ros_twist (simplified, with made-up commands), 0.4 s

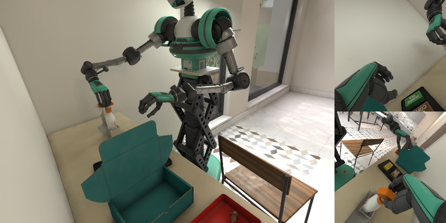R 553 -120 213, -3 1 -100, -11 99 1, 19, tips 15 30 124, 21 64 125, 4 64 125, -13 63 122, -28 62 109. L 495 210 241, 68 -19 -71, -68 20 -71, 30, tips 15 -24 125, 21 -69 125, 4 -69 125, -13 -69 121, -27 -71 109. Base. Camera 847 852 571, -54 -73 -42, -78 62 -7

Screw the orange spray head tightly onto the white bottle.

right_twist: {linear: {x: -0.004, y: 0.003, z: -0.004}, angular: {x: -0.02, y: 0.01, z: -1.93}}
right_gripper: {position: 0.004}
right_thumb: {thumb_x: 0.000, thumb_y: 0.002, thumb_z: 0.000}
right_index: {index_x: 0.001, index_y: -0.001, index_z: -0.003}
right_middle: {middle_x: 0.000, middle_y: 0.000, middle_z: 0.000}
right_ring: {ring_x: 0.000, ring_y: 0.000, ring_z: 0.000}
right_little: {little_x: 0.000, little_y: 0.000, little_z: 0.000}
left_twist: {linear: {x: 0.000, y: 0.000, z: 0.000}, angular: {x: 0.00, y: 0.00, z: 0.00}}
left_gripper: {position: 0.030}
left_thumb: {thumb_x: 0.000, thumb_y: 0.000, thumb_z: 0.000}
left_index: {index_x: 0.000, index_y: 0.000, index_z: 0.000}
left_middle: {middle_x: 0.000, middle_y: 0.000, middle_z: 0.000}
left_ring: {ring_x: 0.000, ring_y: 0.000, ring_z: 0.000}
left_little: {little_x: 0.000, little_y: 0.000, little_z: 0.000}
cmd_vel: {linear: {x: 0.000, y: 0.000}, angular: {z: 0.000}}
